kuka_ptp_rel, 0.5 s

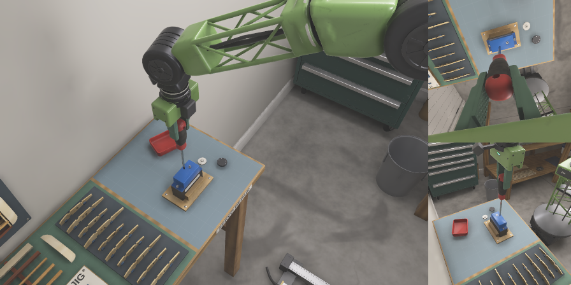R joints 0 35 85 0 60 14, 915 -2 1131, 0 -1 -100, -23 -97 0, 31. Torso joints 641. Base. Camera 599 541 1886, 24 -57 -79, -93 -37 -1

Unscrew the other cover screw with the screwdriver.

PTP_REL {A1 -1.44, A2 0.42, A3 -0.82, A4 0.03, A5 0.20, A6 43.09}
GRIP(0.0)
